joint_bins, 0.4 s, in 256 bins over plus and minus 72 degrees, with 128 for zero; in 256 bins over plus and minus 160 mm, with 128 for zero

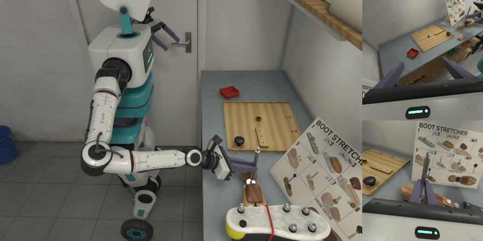R joints 2 73 -24 107 -148 13 38, 569 -375 124, 87 24 -43, 27 -96 0, 13. L joints -40 27 108 143 -56 101 -20, 203 378 321, 74 -32 -59, -41 -91 -2, 128. Torso joints 391. Base. Camera 376 -1037 843, -8 79 -60, 100 7 -4

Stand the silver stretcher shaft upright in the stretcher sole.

124 124 132 126 134 128 118 1 128 128 128 128 128 128 128 255 128 128 128 128
